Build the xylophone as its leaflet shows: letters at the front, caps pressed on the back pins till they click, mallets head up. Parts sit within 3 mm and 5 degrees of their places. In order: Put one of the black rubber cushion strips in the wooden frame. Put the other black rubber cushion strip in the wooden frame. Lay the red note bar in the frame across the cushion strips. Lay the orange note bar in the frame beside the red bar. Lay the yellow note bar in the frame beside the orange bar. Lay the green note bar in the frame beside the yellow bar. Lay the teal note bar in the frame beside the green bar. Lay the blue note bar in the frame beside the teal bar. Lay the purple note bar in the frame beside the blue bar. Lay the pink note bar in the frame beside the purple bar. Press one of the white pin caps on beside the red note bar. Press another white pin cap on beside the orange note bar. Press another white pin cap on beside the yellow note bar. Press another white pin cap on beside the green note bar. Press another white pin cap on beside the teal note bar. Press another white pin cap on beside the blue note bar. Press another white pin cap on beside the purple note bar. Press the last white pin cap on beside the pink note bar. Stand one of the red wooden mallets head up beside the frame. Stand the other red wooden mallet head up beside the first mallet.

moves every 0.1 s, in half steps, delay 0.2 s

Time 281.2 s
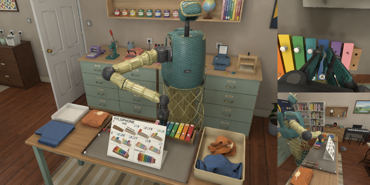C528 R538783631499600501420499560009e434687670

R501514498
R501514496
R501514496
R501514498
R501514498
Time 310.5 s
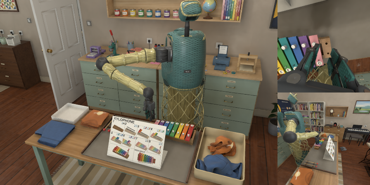C528 R510771649506600506434500575034e416678711

R386474542522482483500
R386486542523482483500
R383498543525480486500
R386518542525480486500e503504582
R388534541525480486500
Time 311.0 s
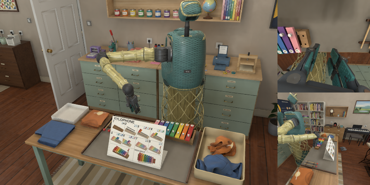C528 R480762661521595524423501564034e412679745

R390550542527482487500
R395558539526482488500
R400566537523482490500
R403570536523484491500
R411574532519484494500
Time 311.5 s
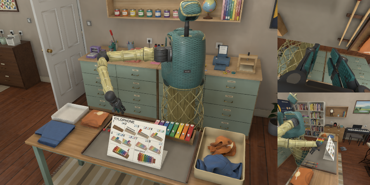C528 R449771673528584547413500550034e413680750

R423576528517486496500
R445566522513490499500
R467552513509492499500
R487540506
R499532502503496503500
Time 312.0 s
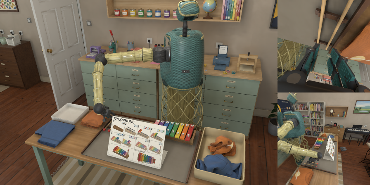C528 R426790682528572564408500539034e412681740

R507514498501498503500
hold
R511496498
hold
hold
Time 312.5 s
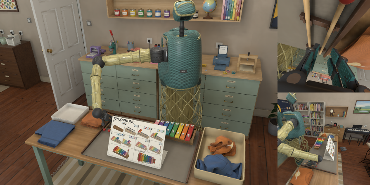C528 R422798684526570566407500537034e412682736

hold
R508498495
R509498493
R509500493
R509500493
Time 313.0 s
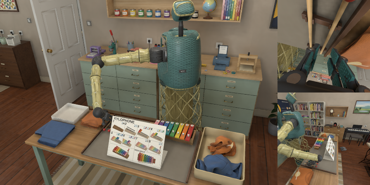C528 R423797684526571566407499537034e412682737

hold
hold
hold
R498522499503500499482
R496540500
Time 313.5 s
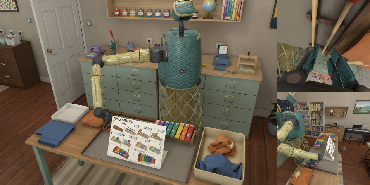C528 R425796683526571566407499537034e412682737

R496542499
R501536498
R501528498
R508526495495500492476
R503520497
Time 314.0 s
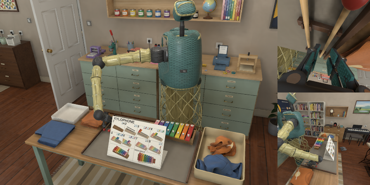C528 R423802684524569568407495537023e413682731

hold
hold
hold
R500490496
R500472494498502499500
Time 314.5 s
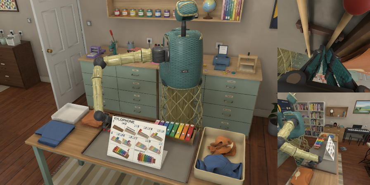C528 R424804684526570567407499537007e413683730

R504448495495508502500
R511432493490516505500
R534420483481530510500
R559416473475542516500e505490639
R579428466471550521500
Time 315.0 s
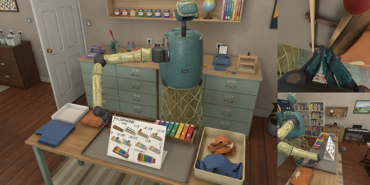C528 R425794683529574561410500543007e412681741

R588446465469554527500
R593462463471558532500
R595474463475558533500
R589482468478556535500
R582486471482552536500
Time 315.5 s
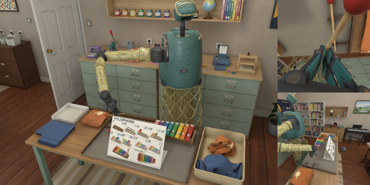C528 R444777675529593524439498579007e415680766

R577490472487550536500
R573492472491548535500
R569494475494548534500
R567496476498546533500
R562498477501546532500
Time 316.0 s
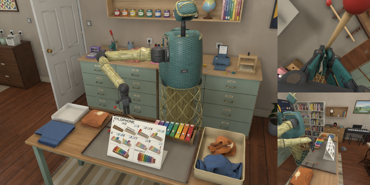C528 R466772668500600502484498599007e414680761

R560500478503544531500
R555500480508542531500
R554500482508540529500e516510395
R554502482510540525500
R553504484512538524500
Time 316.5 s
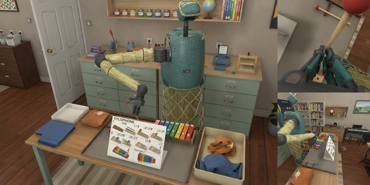C528 R485770663470595509527499596007e414679723

R556504483515536523500
R569502481517538523500
R588500478519540524500
R592502477520536520500
R578506480516528515500e551502421
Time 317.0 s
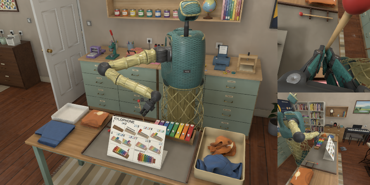C528 R501770658456583534560499580007e426684684

R552510486511520511500e538486446
R533516491507514505500e528474461
R520516493506510502500e517474477
R513510494e502478494
hold
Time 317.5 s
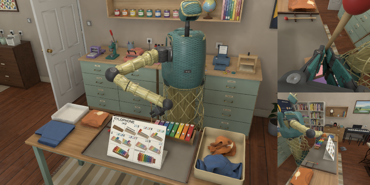C528 R519771654455571555577500563007e443684659

hold
hold
hold
hold
R499504497
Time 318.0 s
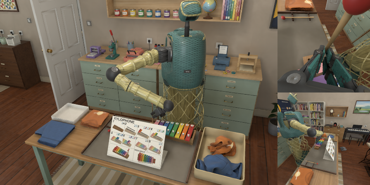C528 R520772654456570556579499562007e444683656

R496506500
R496506500
hold
R499504497
hold
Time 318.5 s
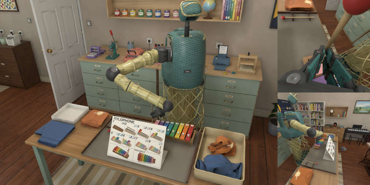C528 R520773654456570556579499562007e444683657

hold
R501504498
R500508500
R497510503
R496510505502502501500e489488513
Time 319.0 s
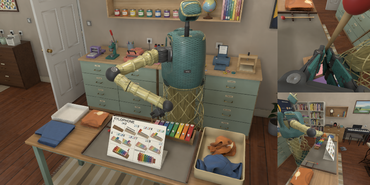C528 R519773654456570556579499562007e444683657

R496510505e492484510
R497510503502500501500e493482508
R497508501e495482507
R498506499e493480508
R498506499e493478508
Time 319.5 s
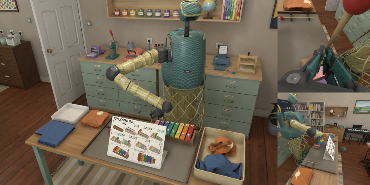C528 R518775656456569558579499561007e444681657

R498508499e496476505
R501510498e500476500
R501514496e500484500
R501514496e497490503
R501514498e492496510
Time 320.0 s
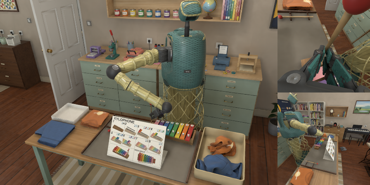C528 R518777656456569558579499561007e446677655

R501514498
R501514498
R501514496
R501516496
R501514498
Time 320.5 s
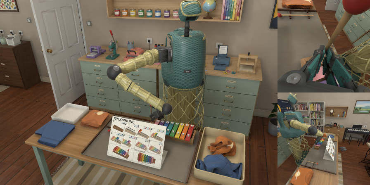C528 R518780656456569558579499561007e447678653

R501514498
R501514498
R501514496
R501514496
R501514498
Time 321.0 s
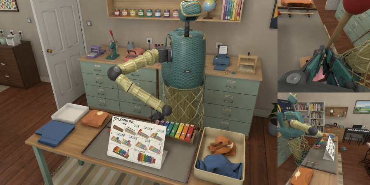C528 R518783657456569558579499561007e448679652

R501514498
R501512498
R501502498
hold
hold
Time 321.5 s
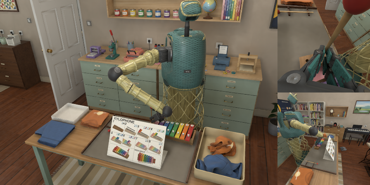C528 R518785656456569558579499561007e449681651

hold
hold
hold
R501504496500500500510
R501504496500500500506
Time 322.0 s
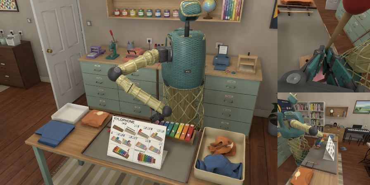C528 R518785656456569558579499561007e449680652

hold
R501502498
hold
hold
R501504498500500500511
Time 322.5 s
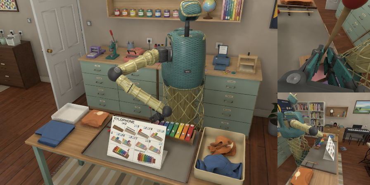C528 R518785656456569557579499561013e449680652

hold
hold
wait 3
R498504499501500498500
R496504500499500497476
hold
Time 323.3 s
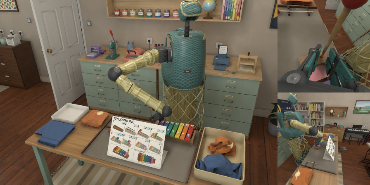C528 R518785656457569557579499561024e449680652

hold
hold
hold
R502502494502498501500
R505502493503498503500
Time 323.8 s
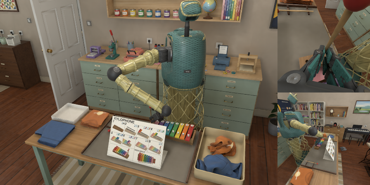C528 R517785657457570557579498561007e447680653

R504504495
R501508496
hold
R501506498500502500510
R501506498500502500506
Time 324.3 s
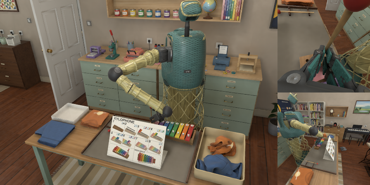C528 R518785656455569558579499562007e449681651

hold
hold
hold
hold
hold
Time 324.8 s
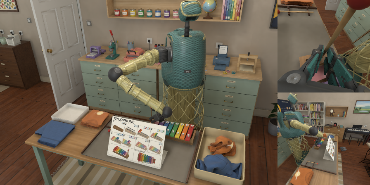C528 R518786656456569558579499561013e449681651

hold
R501504498500500500511
hold
hold
hold
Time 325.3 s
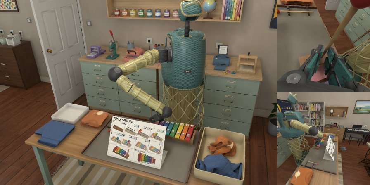C528 R518786656456569558579499561023e449681651

hold
hold
R500500500494498500500
R500498504490498498476
hold
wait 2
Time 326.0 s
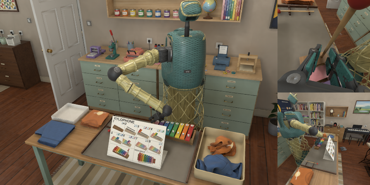C528 R518785657456571555579501562022e448680652

hold
R500502494504500500500
R502500490508500501500
R501504492
R500510494504500501500
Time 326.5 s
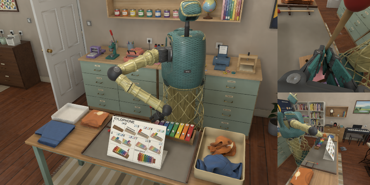C528 R518785657456571555579500562007e448680652

hold
R501506498500500500510
R498506499498500499506
hold
R501502498
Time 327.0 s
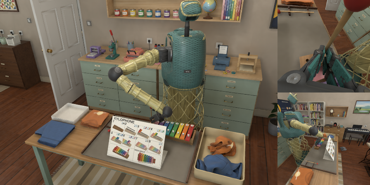C528 R518785656456569558579499562009e450680651

hold
hold
hold
hold
R501504498500500500511
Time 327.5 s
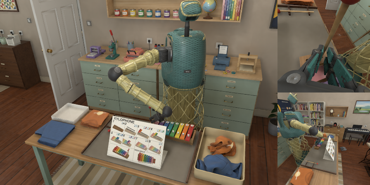C528 R518786656456569557579499562013e449680651

hold
hold
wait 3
R497500497500500496500
R493498497499500491476
hold
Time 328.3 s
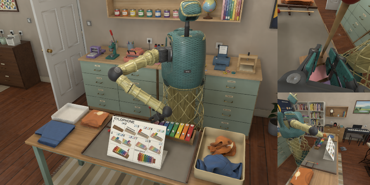C528 R518786656456569557579499562024e449680651

hold
hold
hold
R503502497500500504500
R508502497501500509500
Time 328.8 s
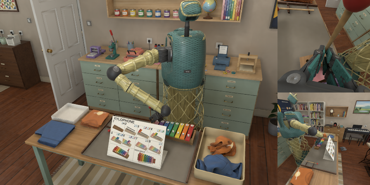C528 R517785656459571557579496562007e447680654

R506504496502500507500
R503508497
hold
R501506498500500500510
R499506497500500500506
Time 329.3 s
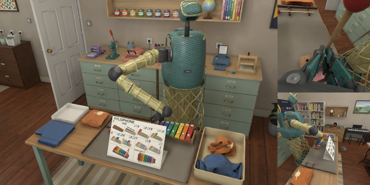C528 R518785656456569558579499562007e449680651

hold
R501504498
hold
hold
hold
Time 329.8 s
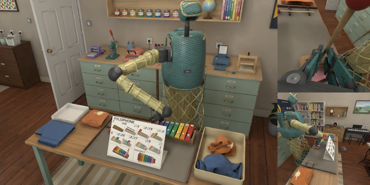C528 R518786656456569558579499562013e449680651

hold
R501502498500500500511
hold
hold
hold
